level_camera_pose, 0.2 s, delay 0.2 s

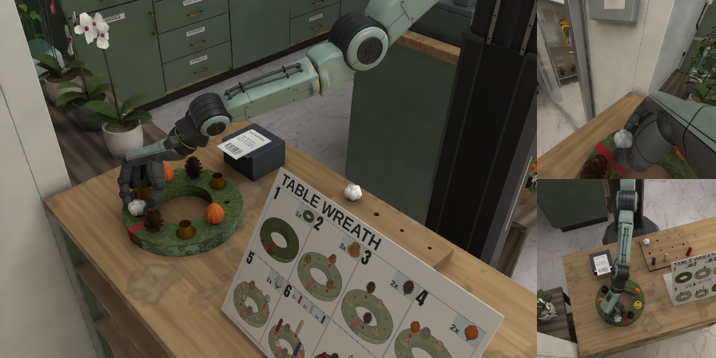R -294 747 881, -23 89 -40, -86 0 50, 23, tips 20 28 148, 20 86 150, 8 54 75, -14 51 67. Camera 810, -1 61 79, 100 1 0
R426687470477589460414500550023t500500500i500500500m500500500r500500500

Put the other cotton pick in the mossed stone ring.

R428681470476588460414500551032t500493500i500505500m500499511r500497511
